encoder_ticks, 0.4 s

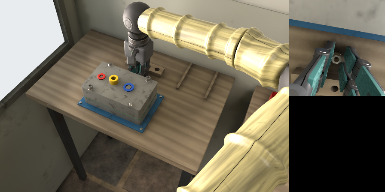R joints 104 40 70 101 -81 -78 -99, 761 -149 21, 0 -1 -100, 38 92 -1, 19. Torso joints 536. Camera 116 -295 707, 62 12 -77, 20 -98 0
3231,2500,2843,3194,1121,1165,917,19,536

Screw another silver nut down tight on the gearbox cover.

3231,2500,2843,3194,1122,1165,916,0,536
